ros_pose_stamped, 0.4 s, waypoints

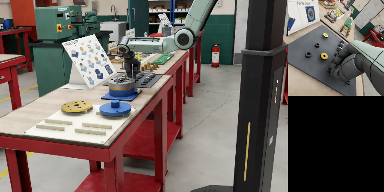R 639 -21 33, 2 -5 -100, 34 -94 5, 0, tips 19 45 148, 30 64 150, 8 65 149, -13 49 72. Base. Camera -507 1352 490, 58 -76 -30, -80 -60 -2
pose: {position: {x: 0.6387, y: -0.0209, z: 0.0328}, orientation: {x: 0.985, y: 0.172, z: 0.006, w: 0.026}}
gripper: {position: 0.0000}
thumb: {thumb_x: 0.0192, thumb_y: 0.0452, thumb_z: 0.1479}
index: {index_x: 0.0302, index_y: 0.0640, index_z: 0.1497}
middle: {middle_x: 0.0077, middle_y: 0.0646, middle_z: 0.1489}
ring: {ring_x: -0.0135, ring_y: 0.0489, ring_z: 0.0720}
base: {forward: 0.0000, left: 0.0000, turn_left: 0.000}

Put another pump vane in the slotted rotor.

pose: {position: {x: 0.6291, y: 0.0096, z: 0.0756}, orientation: {x: 0.982, y: 0.188, z: 0.004, w: 0.027}}
thumb: {thumb_x: 0.0204, thumb_y: 0.0544, thumb_z: 0.1449}
index: {index_x: 0.0291, index_y: 0.0586, index_z: 0.1476}
middle: {middle_x: 0.0075, middle_y: 0.0608, middle_z: 0.1471}
ring: {ring_x: -0.0135, ring_y: 0.0503, ring_z: 0.0680}
